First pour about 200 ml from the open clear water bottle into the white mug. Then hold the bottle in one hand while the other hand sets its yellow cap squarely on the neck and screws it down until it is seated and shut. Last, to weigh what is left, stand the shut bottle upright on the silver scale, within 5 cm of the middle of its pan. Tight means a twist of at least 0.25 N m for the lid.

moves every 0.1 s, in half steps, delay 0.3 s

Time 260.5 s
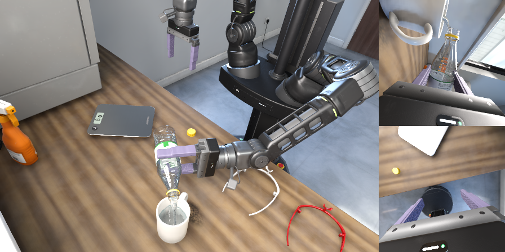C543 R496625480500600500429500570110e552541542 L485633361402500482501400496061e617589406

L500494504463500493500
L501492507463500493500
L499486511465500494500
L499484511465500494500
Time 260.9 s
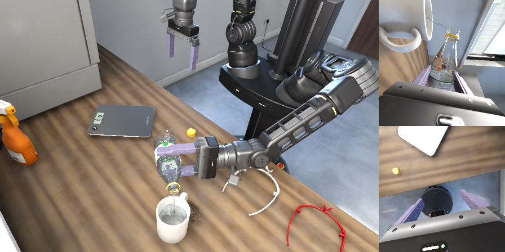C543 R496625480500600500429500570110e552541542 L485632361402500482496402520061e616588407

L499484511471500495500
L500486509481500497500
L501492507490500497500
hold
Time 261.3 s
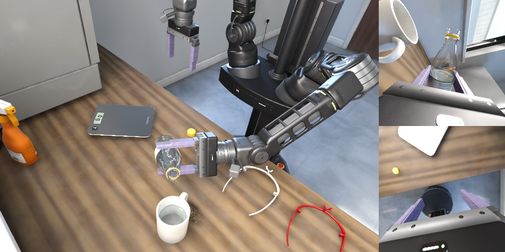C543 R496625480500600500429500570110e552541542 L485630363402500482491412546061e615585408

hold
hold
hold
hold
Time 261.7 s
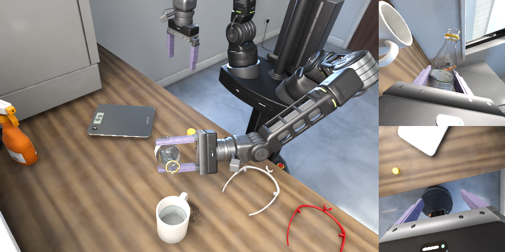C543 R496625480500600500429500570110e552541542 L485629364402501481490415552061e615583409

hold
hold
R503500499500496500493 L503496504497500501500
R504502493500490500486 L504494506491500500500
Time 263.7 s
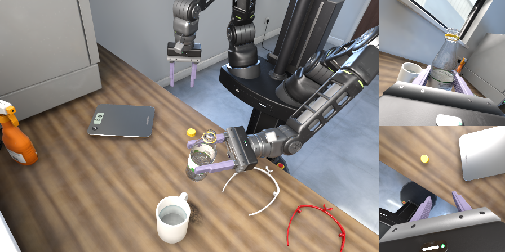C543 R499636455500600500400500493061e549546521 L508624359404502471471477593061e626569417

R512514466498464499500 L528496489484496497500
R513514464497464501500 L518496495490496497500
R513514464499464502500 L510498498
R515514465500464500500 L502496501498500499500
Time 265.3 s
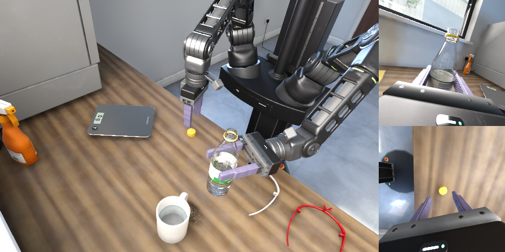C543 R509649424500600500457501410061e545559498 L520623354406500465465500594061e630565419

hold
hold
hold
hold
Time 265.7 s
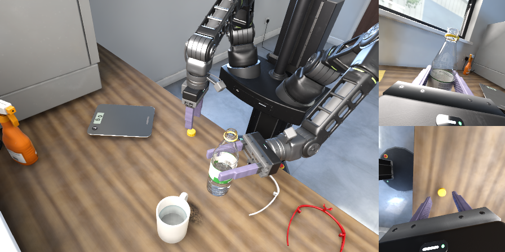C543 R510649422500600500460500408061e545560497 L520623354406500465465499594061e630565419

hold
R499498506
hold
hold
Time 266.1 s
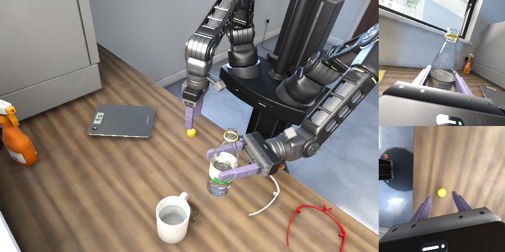C543 R510649422500600500460500408061e545560497 L520623354406500465465499594061e630565419

hold
R501506503
R501514503500498500496
R498526504
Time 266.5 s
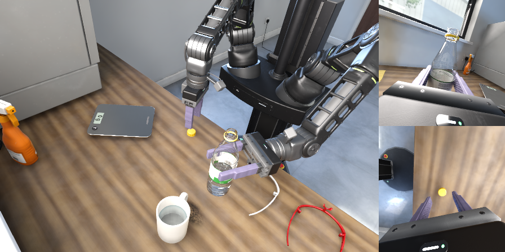C543 R509649423500600500460500408061e545560497 L520623354406500465465499594061e630565419

R498536504500500500494
R500540504498500499494
R500538504498500499494
R498530504
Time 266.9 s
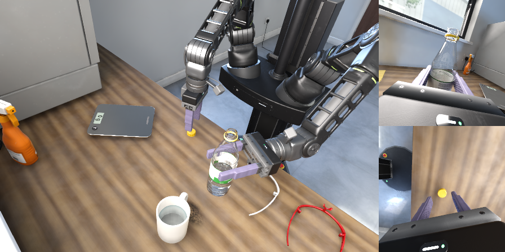C543 R509654423500600500461500408055e545561496 L520623354406500465465499594061e630565419

R499520502
R501512503
R501506503
hold
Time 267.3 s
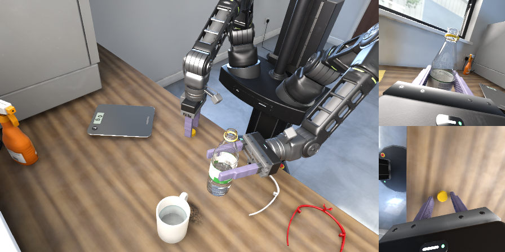C543 R509662423500600500461500408049e544563495 L520623354406500465465499594061e630565419

hold
R501498503500500500494
hold
hold
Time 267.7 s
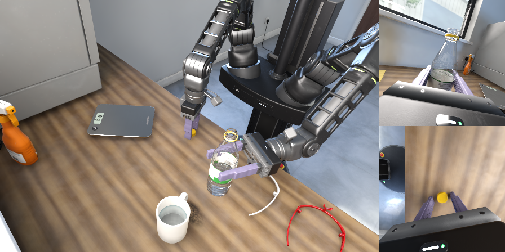C543 R509663423500600500461500408049e543563494 L520623354406500465465499594061e630565419

hold
hold
R500498504500500500494
hold
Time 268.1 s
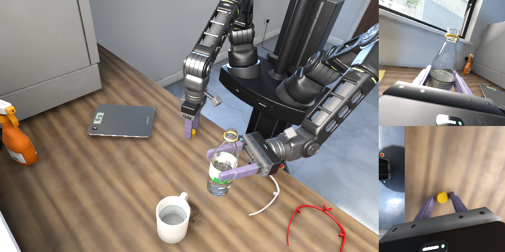C543 R509663423500600500461500408045e543563494 L520623354406500465465499594061e630565419

R499498502500500500494
hold
R501500503500500500494
hold
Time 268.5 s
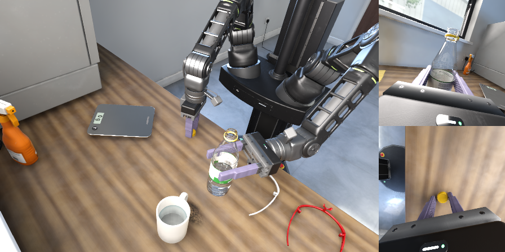C543 R509663423500600500461500408033e543563494 L520623354406500465465499594061e630565419

R500498504498500499494
hold
hold
hold
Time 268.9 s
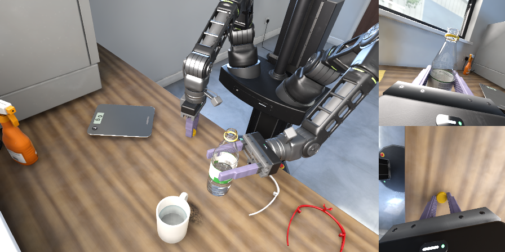C543 R509663423500600500461500408030e543563494 L520623354406500465465499594061e630565419

R499490502499498502500
R496478503498494504500 L498496508
R493462505496492504500 L490496520497504501500
R491446509496490504500 L481498538493506501500
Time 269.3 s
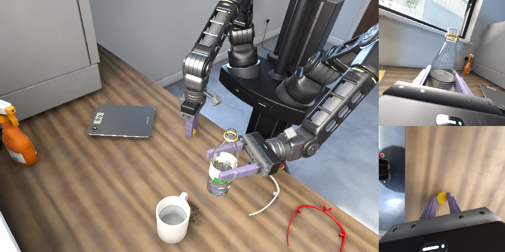C543 R509663423500600500461500408030e543563494 L520623354406500465465499594061e630565419

R491426509495486506500 L471502559490510502500
R493412510492484507500e512470539 L460502576489514504500
R498404513492484507500e515468543 L452502588487516505500
R501400516495484506500 L450502596484518505500
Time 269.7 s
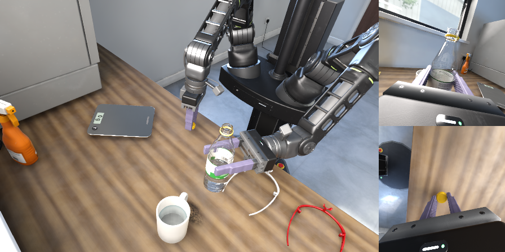C543 R508653424497600497468496405030e544559498 L517623359405499468468503595061e630565419

R503398517495484506500 L452502601485518504500
R504398515494486508500 L455504600485518504500
R505396513492486507500 L460504603483520503500
R505398513493484505500 L467504604483520503500
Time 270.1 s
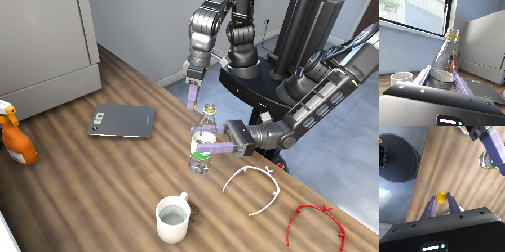C543 R507632426493599490480489403030e546552508 L507625378402493480479512597061e625567418

R504406515494482508500 L469504608484520505500
R503420517493482510500 L473504605484518505500
R503442517491478509500 L478504594485516504500
R503464517488476510500 L483504581487516503500
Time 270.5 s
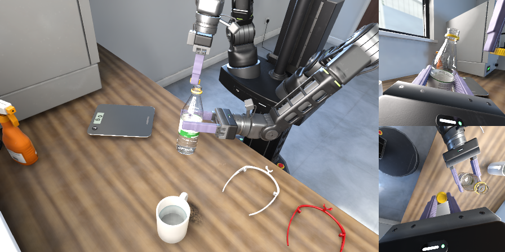C543 R508610429489598483493482402030e547547518 L498626401401489495493523597061e620568418

R503484517488476512500 L487502558493512501500
R502498514488478510500 L493500537496506500500
R502500510492484507500 L498498517497502501500
R501500507496490504500 L499498506497502501500
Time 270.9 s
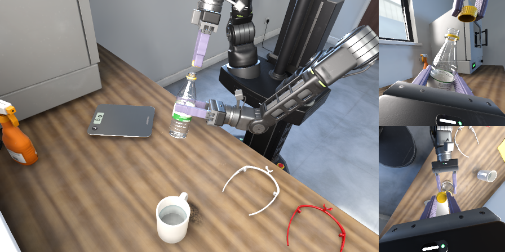C543 R508599432485595473511475404030e546544528 L494627420401486508503533594061e614570418

R502500505497494501500
L501498503
hold
hold
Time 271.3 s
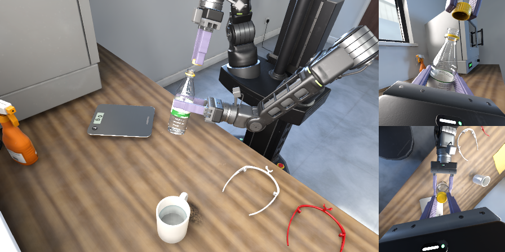C543 R509599434484593467523471407030e545543537 L493628423402486511505535594061e613571418

hold
R502498501499500502500
hold
hold
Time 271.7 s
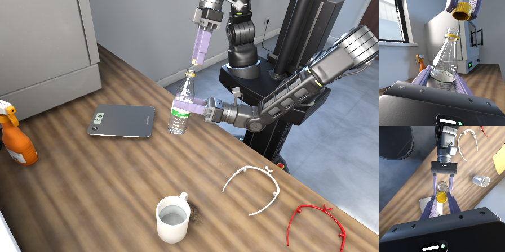C543 R509599434484593467523471407030e545543538 L493628423402486511505535594061e613571418

hold
hold
hold
hold
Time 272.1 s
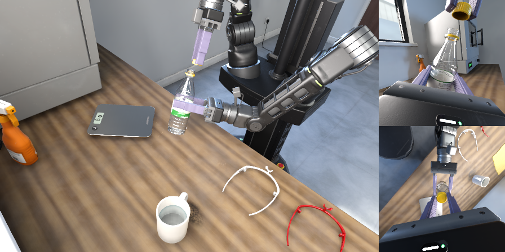C543 R509599434483593466523470407030e545543538 L493628423402486511505535594061e613571418

hold
R497502501
R494506499
R488508496501500498500
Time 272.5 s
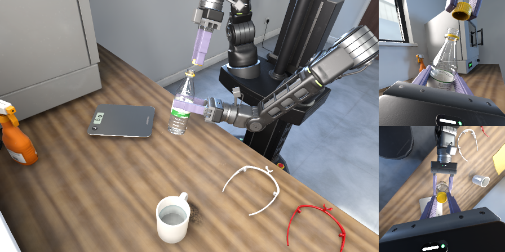C543 R509599434483593466523470407030e545543538 L493628423402486511505535594061e613571418

R485510495
R487512494
R491512496e505500485
R496510496
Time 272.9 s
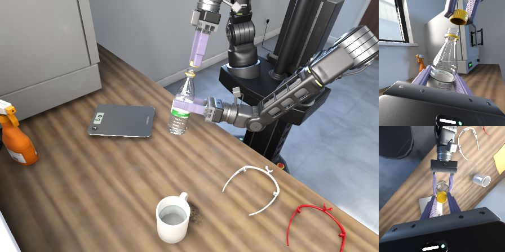C543 R506601433484593467523471407030e545543536 L493628423402486511505535594061e613571418

R499510497
R498510499
R500508500
R502504501
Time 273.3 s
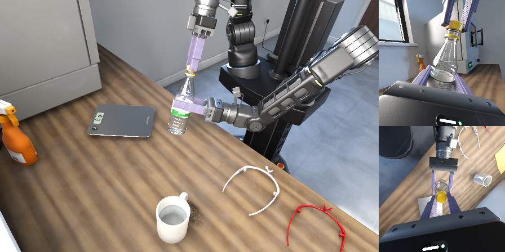C543 R504604431484593467523471407030e545543534 L493628423402486511505535594061e613571418

R502504501500502500500
R500504500498512495500
R500504500495524491500
R501502503494540486500
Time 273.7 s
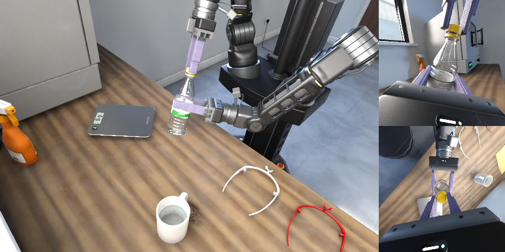C543 R504605431484593467523471407030e545543533 L493628423402486511505535594061e613571418

R501502503491552482500
R502504501489562477500 L501494503
R502504501488568474500
R501504503488572474500
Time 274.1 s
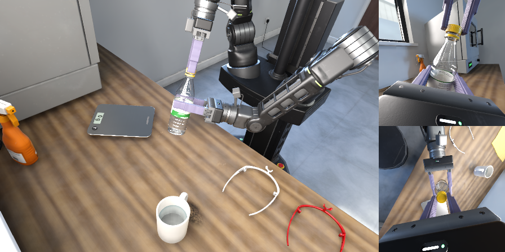C543 R504605431484593467499466406030e545543533 L493628423402486511505535594061e612571418

R501504503488572474500
R501504503488572474500
R502506501488572474500e515498492
R502506501488572474500
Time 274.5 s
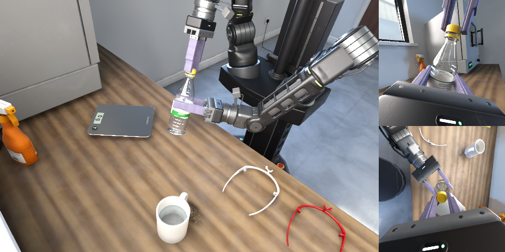C543 R504605431484593466447463423030e547543533 L493628423402486511505535594061e613571418

R502504501488572474500
R501504503487572476500
R501504503487572476500
R501504503488572474500
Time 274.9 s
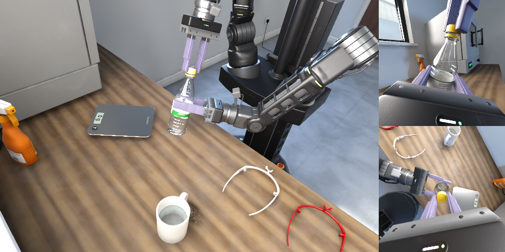C543 R504605431484593466407474473030e549542532 L493628423402486511505534594061e612571418

R501506503486572473500e520502487
R502504501488572474500
R502504501488572474500
R502504501488572474500
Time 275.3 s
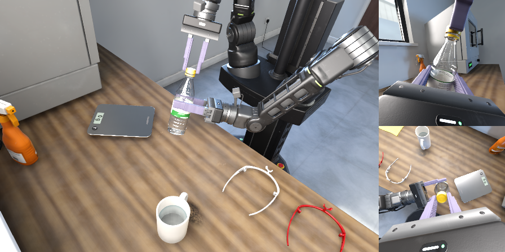C543 R504605431484593466403490520030e551542531 L493628423402486511505534594061e612571418

R501504503488572474500
R502504501488572474500
R502504501488572474500
R502504501488572474500
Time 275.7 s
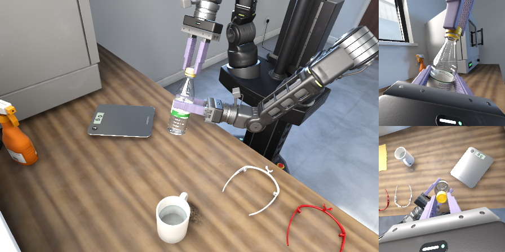C543 R505605431483593466427512568030e555543530 L493628423402486511505534594061e613571418

R502504501488572474500
R501506503488572474500e527504477
R501506503488572474500
R502504501488572474500
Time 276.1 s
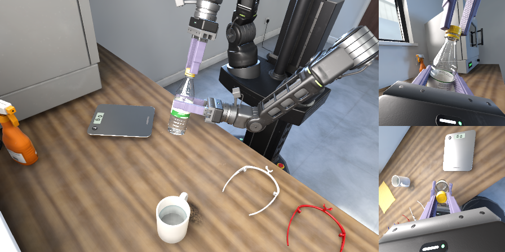C543 R505605431483593466476529593030e559543527 L493628423402486511505534594061e613571418

R502504501488572474500
R501504503488572474500
R501506503488572474500
R502506501488572474500
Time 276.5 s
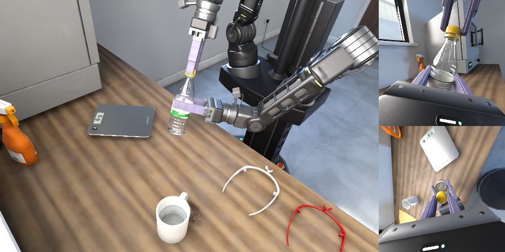C543 R505605431483593467533537587030e564544524 L493628423402486511505534594061e612571418

R500504500488570474500
R501504503490566475500
R501504503489562477500e520514472
R501504503490558479500
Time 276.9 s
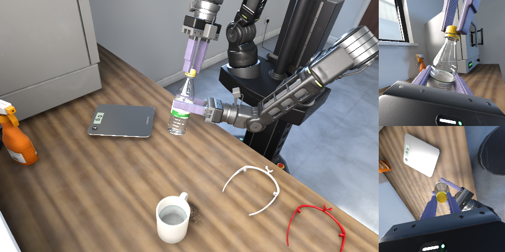C543 R505606430483593467578533552030e569545520 L493628423402486511505535594061e612571418

R502504501492552480500
R502506501493546483500
R499506502492540485500
R501504503495526491500
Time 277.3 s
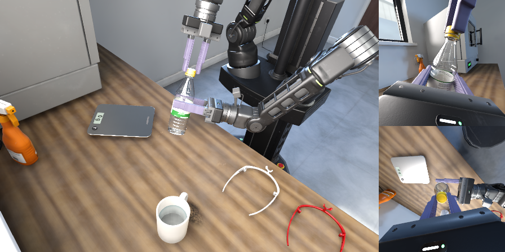C543 R504605430483593467598521508031e574548514 L493628423402487513507535593061e613571418

L501494503501496503500
hold
R499504502499504497500
hold
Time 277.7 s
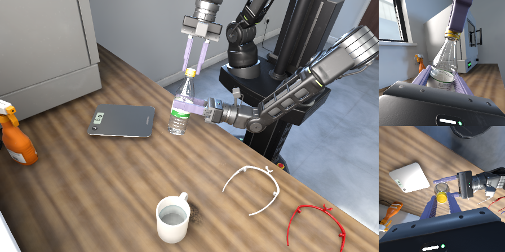C543 R504606430483593467598515491030e575549513 L493628423402487512507535594061e613571418

hold
hold
hold
hold
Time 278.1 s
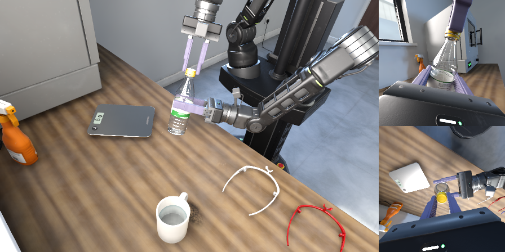C543 R504606430483593467599514491030e575549513 L493628423402487512507535594061e613571418

hold
hold
hold
hold
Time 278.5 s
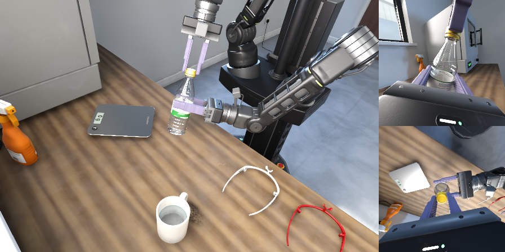C543 R504606430483593467599514491030e575549513 L493628423402487512507535594061e613571418

R502504501499504497529
hold
hold
hold
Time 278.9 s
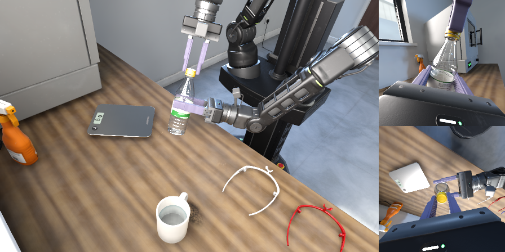C543 R504606430483593467599514491030e575549513 L493628423402487512507535594061e613571418

hold
hold
R501498503500502500500
hold
